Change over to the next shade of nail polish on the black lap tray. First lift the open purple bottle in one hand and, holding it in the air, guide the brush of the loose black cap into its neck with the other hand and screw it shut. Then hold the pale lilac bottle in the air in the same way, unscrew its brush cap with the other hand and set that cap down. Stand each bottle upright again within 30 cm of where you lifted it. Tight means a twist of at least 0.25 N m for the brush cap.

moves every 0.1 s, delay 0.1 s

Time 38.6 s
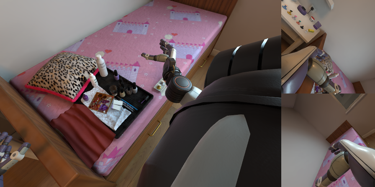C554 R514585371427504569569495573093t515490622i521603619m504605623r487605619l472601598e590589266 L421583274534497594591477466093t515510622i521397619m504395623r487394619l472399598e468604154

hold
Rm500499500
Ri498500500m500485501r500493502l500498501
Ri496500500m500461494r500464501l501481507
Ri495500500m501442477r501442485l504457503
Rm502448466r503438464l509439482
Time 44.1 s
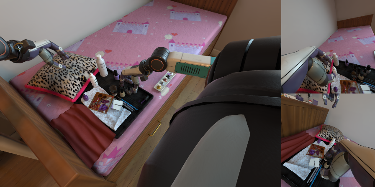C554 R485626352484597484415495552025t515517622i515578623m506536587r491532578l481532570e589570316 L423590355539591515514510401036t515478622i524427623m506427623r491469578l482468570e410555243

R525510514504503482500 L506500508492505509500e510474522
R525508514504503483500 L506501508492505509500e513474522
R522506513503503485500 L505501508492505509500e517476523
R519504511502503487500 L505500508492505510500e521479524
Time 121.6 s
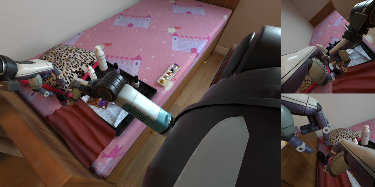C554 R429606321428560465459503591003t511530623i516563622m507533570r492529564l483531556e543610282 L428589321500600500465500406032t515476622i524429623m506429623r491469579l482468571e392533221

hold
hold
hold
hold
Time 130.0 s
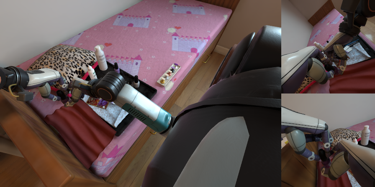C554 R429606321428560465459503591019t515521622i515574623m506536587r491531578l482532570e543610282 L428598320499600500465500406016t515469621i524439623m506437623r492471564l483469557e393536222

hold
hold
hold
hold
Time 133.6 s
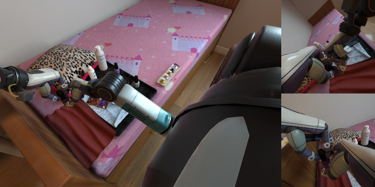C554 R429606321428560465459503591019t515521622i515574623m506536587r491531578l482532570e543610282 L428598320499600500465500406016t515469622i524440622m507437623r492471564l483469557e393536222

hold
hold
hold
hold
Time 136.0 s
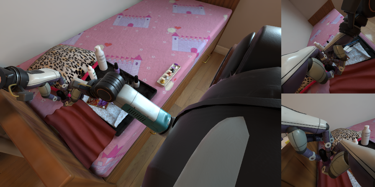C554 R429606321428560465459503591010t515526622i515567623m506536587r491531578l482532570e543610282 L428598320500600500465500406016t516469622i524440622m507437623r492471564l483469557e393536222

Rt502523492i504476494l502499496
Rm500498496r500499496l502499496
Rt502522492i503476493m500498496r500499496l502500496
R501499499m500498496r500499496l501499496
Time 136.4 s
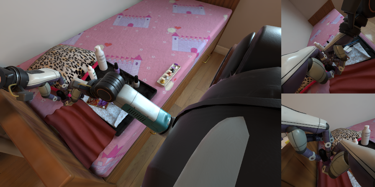C554 R429606321428560465459503591007t515528622i516565623m506534583r491530575l483531566e543610282 L428597320500600500465500406016t516470622i524440622m507438623r492471564l483469557e393536222

Rm500499496r500499496l501499496 Lt502486496m499508496
Rm500499496r500499496l500499496
Rm501499496r500499496 Lt502484495i498505499m499509496
Rm501499496r500499496 Lt501482494i498506499m499509496
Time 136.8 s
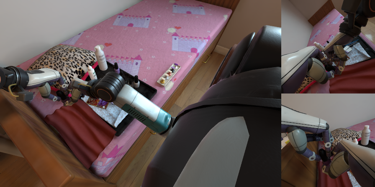C554 R429606321428560465459503591006t515528622i515565623m506533578r492529571l484530561e543610282 L428597320500600500465500406016t516470622i524440622m506438623r492471564l483469557e393536222

Rm500499496r500499496l501501498 Lt501480492i498507498m500510495
hold
Rm500500497r500500497l500501499 Lt502480493i499508498
R501499499 Lt501481493
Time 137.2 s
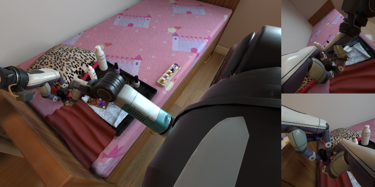C554 R429606321428560465459503591005t515528622i515565623m507532574r492528567l484531558e543610282 L429598320500600500465499406015t516469622i524439623m506438622r492471564l483469557e393536222

hold
Rt502523492i504475493m500501498r500501498
hold
hold
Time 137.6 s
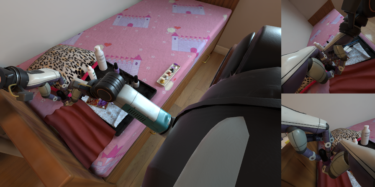C554 R429606321428560465459503591006t515528622i515565623m507532572r492528566l483531557e543610282 L428597320500600500465499406015t516469622i524440622m507438622r492471564l483469557e393536222

hold
hold
hold
hold
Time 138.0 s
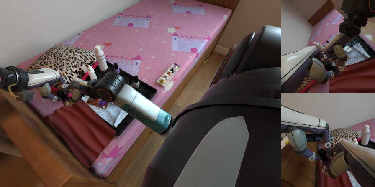C554 R429606321428560465459503591006t515527622i515564623m507533570r492529565l483531557e543610282 L429597320500600500465499406015t516469622i524440622m507438622r492471564l483469557e393536222

hold
hold
hold
hold
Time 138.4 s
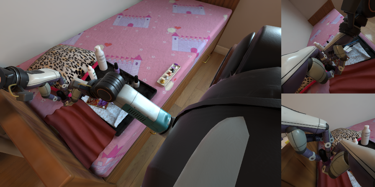C554 R429606321428560465459503591006t515527622i515564623m507533570r492529565l483531557e543610282 L428597320500600500465499406015t516469622i524440622m507438622r492471564l483469557e393536222

hold
hold
hold
hold
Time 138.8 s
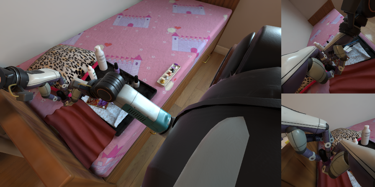C554 R429606321428560465459503591006t515527622i515564623m507533570r492529565l483531557e543610282 L428597320500600500465499406015t516469622i524440622m507438622r492471564l483469557e393536222

hold
hold
hold
hold
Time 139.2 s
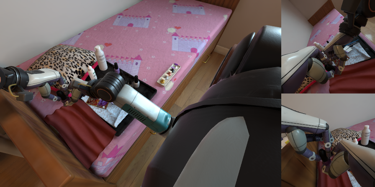C554 R429606321428560465459503591006t515527622i515564623m507533570r492529565l483531557e543610282 L428597320500600500465499406015t516469622i524440622m507438622r492471564l483469557e393536222

hold
hold
Lt500481493m499509496
hold
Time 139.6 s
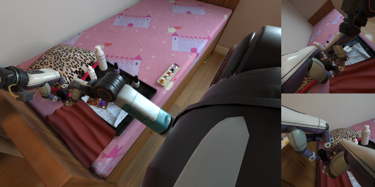C554 R429606321428560465459503591006t515527622i515564623m507533570r492529565l483531557e543610282 L428597320500600500465499406015t516469622i524440622m507438622r492471564l483469557e393536222

hold
hold
hold
L500499500
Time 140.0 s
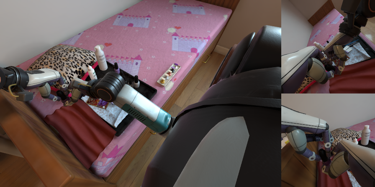C554 R429606321428560465459503591006t515527622i515564623m507533570r492529565l483531557e543610282 L429598320500600499465499406015t516469622i524440622m506438622r492471564l483469557e393536222

hold
hold
hold
hold
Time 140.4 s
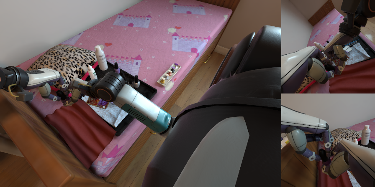C554 R429606321428560465459503591006t515527622i515564623m507533570r492529565l483531557e543610282 L428597320500600500465499406015t516469622i524440622m506438622r492471564l483469557e393536222

hold
hold
hold
hold
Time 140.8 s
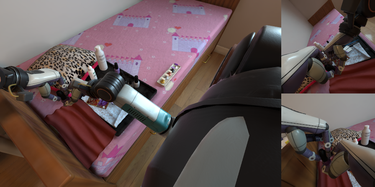C554 R429606321428560465459503591006t515527622i515564623m507533570r492529565l483531557e543610282 L428597320500600500465499406015t516469622i524440622m506438622r492471564l483469557e393536222

hold
hold
hold
hold
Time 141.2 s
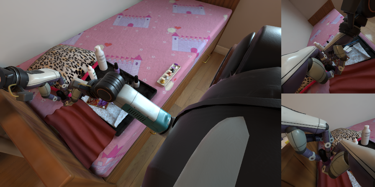C554 R429606321428560465459503591006t515527622i515564623m507533570r492529565l483531557e543610282 L428597320500600500465499406015t516469622i524440622m506438622r492471564l483469557e393536222

hold
hold
Lt499481493
hold
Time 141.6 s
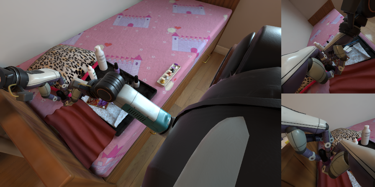C554 R429606321428560465459503591006t515527622i515564623m507533570r492529565l483531557e543610282 L428597320500600500465499406015t516469622i524440622m506438622r492471564l483469557e393536222

Rt501514496i502486497
Rt500501500i500499500r500500499
Rt500499500i500501500r500499500
Rr499500500
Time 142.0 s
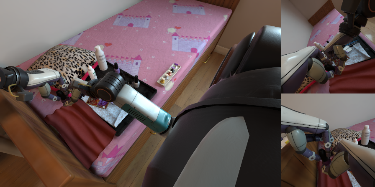C554 R429606321428560465459503591007t516527622i515565623m507533570r492529565l483531557e543610282 L428597320500600500465499406015t515469622i524440622m506438622r492471564l483469557e393536222

Rt499499500i500499500r500501500
Ri500499500r500501500
Rt499496499i500502500
Ri500503500r500500499
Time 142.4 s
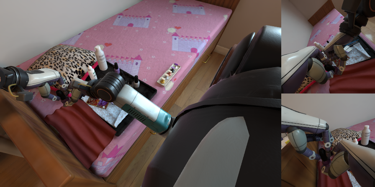C554 R429606321428560465459503591010t516525622i515568623m507533570r492529566l483531557e543610282 L428597320500600500465499406015t513469622i524440622m506437623r492471564l483469557e393536222

Rt500498500 Lt503481493
Rt500501500
hold
hold
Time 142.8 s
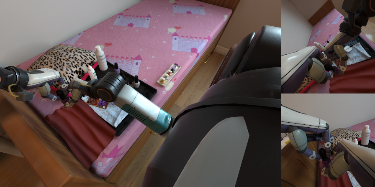C554 R429606321428560465459503591014t515522622i515571623m507533570r492529566l483531557e543610282 L428598320499600500465500406015t513469621i524440622m506437623r492471564l483469557e393536222

Ri500499500
R501500501 L500500500
L499500500t504481493
hold
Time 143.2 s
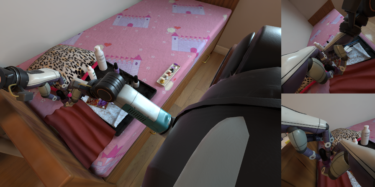C554 R429606321428560465458503591013t515524622i515570623m507533570r492529566l483531557e543610282 L428598320500600500466500406015t513469622i524440622m506437623r492471564l483469557e393536222

hold
hold
hold
hold
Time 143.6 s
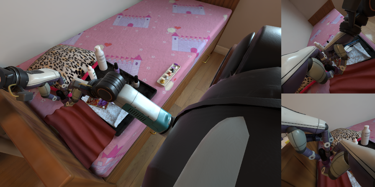C554 R429606321428560465458503591013t515524622i515570623m507533570r492529566l483531557e543610282 L428598320500600500466500406015t514469622i524440622m506437623r492471564l483469557e393536222

hold
hold
Lt505481493i498508498
Ri500499499
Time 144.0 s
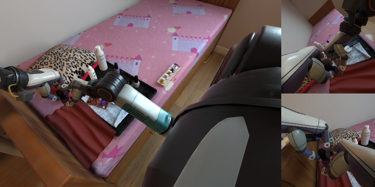C554 R429606321428560465458503591013t515524622i515570623m507533570r492529566l483531557e543610282 L428598320500600500466500406015t514469622i524440622m506437623r492471564l483469557e393536222

hold
Lt503486496i498505499m500507498l501500500
Ri500499500
Lt502486495i499505499
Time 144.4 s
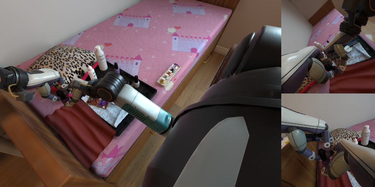C554 R429606321428560465458503591013t515524622i515570622m507533570r492529566l483531557e543610282 L428598320500600500466500406015t516469622i524440622m506438622r492471564l483469557e393536222

hold
hold
Ri500500501
hold
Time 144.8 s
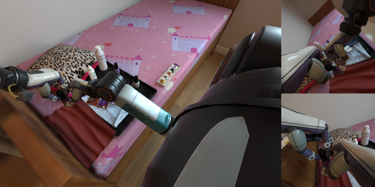C554 R429606321428560465458503591012t515524622i515569623m507533570r492529566l483531557e543610282 L428598320499600500466500406016t516469622i524439623m506438623r492471564l483469556e393536222

hold
hold
hold
hold
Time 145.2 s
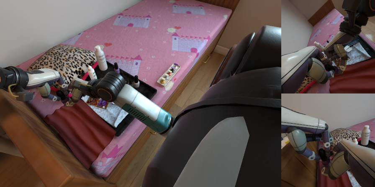C554 R429606321428560465458503591013t515524622i515570623m507533570r492529566l483531557e543610282 L428598320499600500466500406016t516469622i524439623m506438623r492471564l483469556e393536222

Rt500502500i501494499m499503517r499502512l499501514
Rt500504500i501492499
R502499499t500504500i500499500
R502499499t499500500m500502504
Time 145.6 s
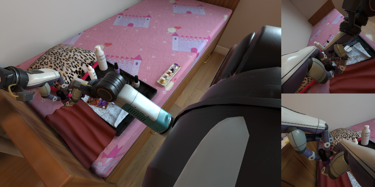C554 R429606321428560465458503591011t515525622i516567623m506534583r492530575l482531567e543610282 L428598320500600500466499406016t516469622i524439623m506438623r492471564l483469556e393536222

Rt501507498i501493499m500500499r500500499l501501500 L500500500
Rt501515495i502483496m500498496r500499496l501500497 L500499500
Rt502521493i503477494m500498496l502499496 Lt500486495l500500501
Rm500498496r500499496l502499496
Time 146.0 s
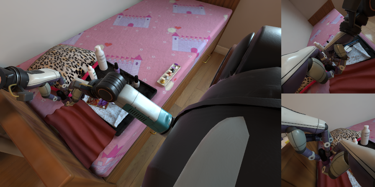C554 R430606321427560465459503591009t515527621i516567623m506535585r491531577l482532569e543610282 L428598320500600500465500406016t516469622i524439623m506438623r492471564l483469556e393536222

Rt502521493i504478494m500498496r500499496l502500496
Rm500498496r500499496l501499496
Ri503478494m500499496r500499496l501499496
Rm500499496r500499496l501499496
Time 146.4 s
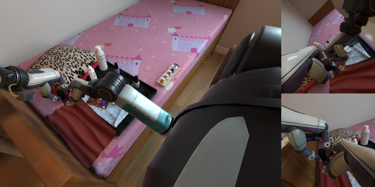C554 R430606321427560465459503591007t516528621i517567623m506533580r492530573l484531563e543610282 L428597321500600500465500406016t516469622i524439623m506438623r492471564l483469557e393536222

Rm500499496r500499496
Rm500499496r500499496l500500498
Rm500499496r500499496
hold
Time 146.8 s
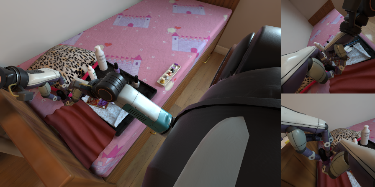C554 R430606321427560465459503591006t516528621i515566623m507532576r492528569l484530559e543610282 L428597321500600500465500406016t515469622i524439623m506437623r492471564l483469557e393536222

Rm500500497r500500496l500501499
hold
hold
Rm500501498r500501498l501501500
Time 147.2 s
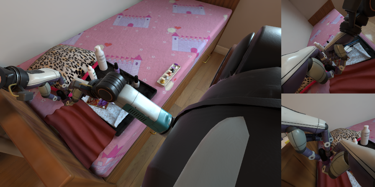C554 R430606321427560465459503591006t516528621i515566623m507532572r492528566l483530557e543610282 L428597321500600500465500406016t515469622i524439623m506437623r492471564l483469557e393536222

hold
hold
hold
hold
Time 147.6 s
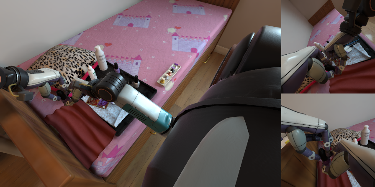C554 R430606321427560465459503591006t516528621i515566623m507532570r492529565l483531557e543610282 L428597321500600500465500406016t515469622i524439623m506437623r492471564l483469557e393536222

hold
hold
hold
hold
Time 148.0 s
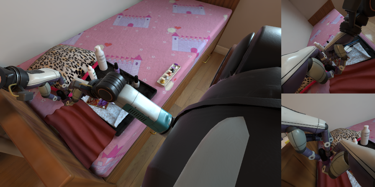C554 R430606321427560465459503591006t516528621i515566623m507532570r492529565l483531557e543610282 L428597321500600500465500406016t515469622i524439623m506437623r492471564l483469557e393536222

hold
hold
hold
hold
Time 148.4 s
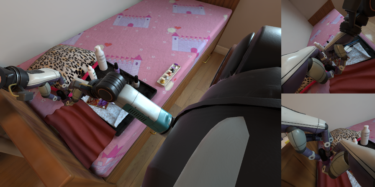C554 R430606321427560465459503591006t516528621i515566623m507532570r492529565l483531557e543610282 L428597321500600500465500406016t515469622i524439623m506437623r492471564l483469557e393536222

Rt501521493r500500498
hold
hold
hold
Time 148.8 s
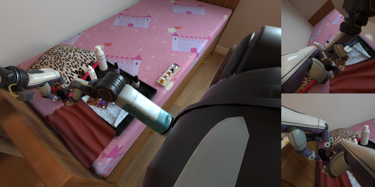C554 R430606321427560465459503591006t515528622i515566623m507532570r492529565l483531556e543610282 L428598321500600500465500406016t515469622i524439623m506437623r492471564l483469557e393536222

hold
hold
hold
hold
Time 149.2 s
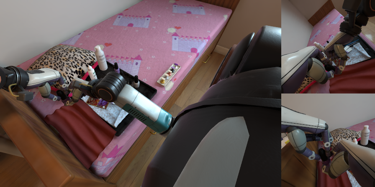C554 R430606321427560465459503591006t515528622i515567623m507532570r492529565l483531556e543610282 L428598321500600500465500406016t515469622i524439623m506437623r492471564l483469557e393536222

hold
Rt501524490i505473491 Lt501483494i499507498m499509496
Rt503533484i507464485 L500500499500501500500t502475490i498511497m499513494l501500501
Rt503534483i506462484 L500500499500502500500t503474489i498512497m499514494
